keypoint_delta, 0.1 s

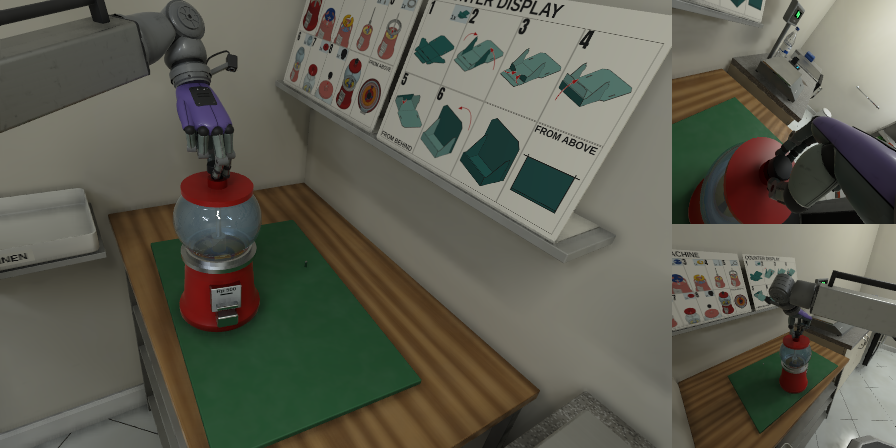R -168 320 690, 0 100 0, 57 0 -82, 27, tips 15 25 122, 23 67 123, 6 67 122, -8 29 64, -17 31 56. Base. Camera 646, 6 51 86, 99 -12 0

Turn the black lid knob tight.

R500500500508500488491500513t503517495i499491498m499492498r500500499l500500501 B500500500
